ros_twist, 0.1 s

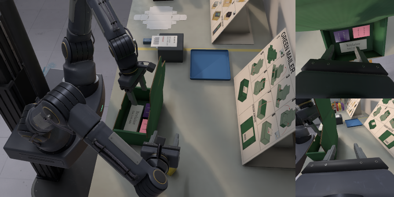R 516 -193 145, -1 94 -34, 100 1 0, 58. L 377 -1 109, 18 -2 -98, -24 -97 -2, 68. Base. Camera 656 -811 1039, -19 64 -74, 97 22 -6

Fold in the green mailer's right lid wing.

right_twist: {linear: {x: 0.000, y: 0.000, z: 0.000}, angular: {x: 0.00, y: 0.00, z: 0.00}}
right_gripper: {position: 0.058}
left_twist: {linear: {x: -0.090, y: -0.042, z: 0.008}, angular: {x: 0.11, y: 0.22, z: -1.62}}
left_gripper: {position: 0.040}
cmd_vel: {linear: {x: 0.000, y: 0.000}, angular: {z: 0.00}}
